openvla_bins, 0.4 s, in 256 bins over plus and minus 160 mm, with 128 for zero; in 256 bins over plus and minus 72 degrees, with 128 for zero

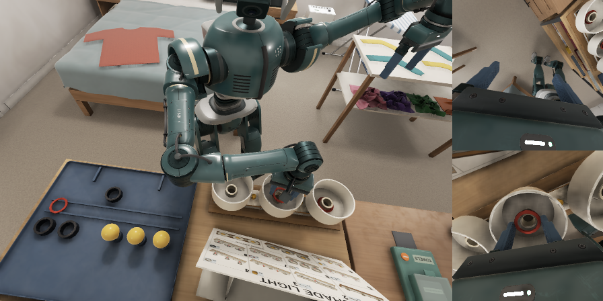R 179 138 686, -8 59 80, -95 -28 11, 53. L 507 -239 628, -7 58 81, -89 33 -32, 110. Base. Camera 736, 7 -58 -81

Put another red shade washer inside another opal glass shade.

128 128 130 128 128 128 100 128 128 128 128 128 128 255 128 128 128
